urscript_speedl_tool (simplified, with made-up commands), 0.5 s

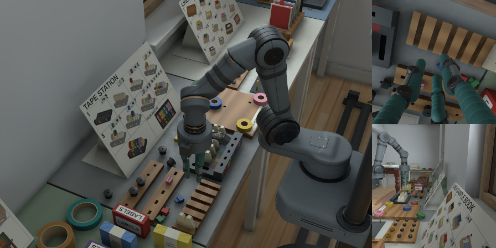R 17 1118 1012, 0 100 1, 57 1 -82, 28. Base. Camera 1232, -1 67 74, 100 1 0

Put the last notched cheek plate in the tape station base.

speedl(in_tool([-0.162, 0.146, 0.006, 0.01, 0.01, 0.04]), a=5)
rq_move(200)
set_base([0.000, 0.000, 0.000])
